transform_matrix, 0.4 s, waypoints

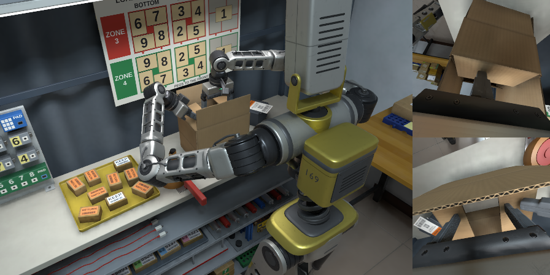R 474 29 212, 10 -1 -99, 6 100 0, 100. L 480 124 206, -4 -71 -70, 100 -6 1, 0. Base. Camera -476 641 890, 70 -41 -59, -53 -85 -3
right matrix: -0.993 0.056 0.104 0.474 0.055 0.998 -0.010 0.029 -0.104 -0.004 -0.995 0.212; gripper: 0.100
left matrix: 0.044 0.998 -0.036 0.480 0.702 -0.056 -0.710 0.124 -0.711 0.006 -0.703 0.206; gripper: 0.000
base: 0.000 0.000 0.000

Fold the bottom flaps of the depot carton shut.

right matrix: -0.993 0.056 0.104 0.474 0.055 0.998 -0.007 0.031 -0.104 -0.001 -0.995 0.199; gripper: 0.101
left matrix: 0.041 0.998 -0.038 0.480 0.706 -0.056 -0.706 0.127 -0.707 0.002 -0.707 0.202
